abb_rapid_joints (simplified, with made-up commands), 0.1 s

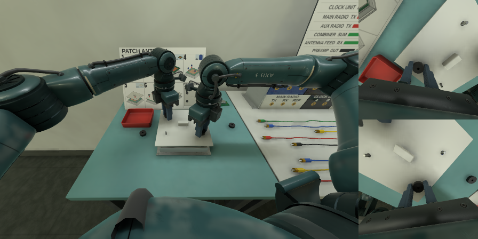R joints 106 51 -97 124 -79 89 -139, 365 -181 879, 0 0 -100, 52 -86 0, 27. L joints 97 -4 -90 63 96 -92 -8, 489 -83 877, 0 0 -100, -97 -25 0, 27. Torso joints 258. Base. Head -16 42. Camera 110 -23 1193, 71 -21 -67, -28 -96 0
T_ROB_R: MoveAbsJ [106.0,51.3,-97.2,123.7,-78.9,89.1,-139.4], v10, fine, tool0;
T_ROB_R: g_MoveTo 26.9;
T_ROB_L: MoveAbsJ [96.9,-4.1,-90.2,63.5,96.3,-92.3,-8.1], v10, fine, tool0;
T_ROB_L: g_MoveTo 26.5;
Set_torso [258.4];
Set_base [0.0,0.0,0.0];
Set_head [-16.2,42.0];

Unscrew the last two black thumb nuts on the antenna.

T_ROB_R: MoveAbsJ [106.0,51.3,-97.0,123.5,-78.3,89.3,-163.1], v10, fine, tool0;
T_ROB_R: g_MoveTo 20.2;
T_ROB_L: MoveAbsJ [97.1,-4.2,-90.3,63.3,96.5,-92.4,15.6], v10, fine, tool0;
T_ROB_L: g_MoveTo 20.0;
Set_torso [257.3];
Set_base [-0.1,0.0,0.0];
Set_head [-16.1,42.0];
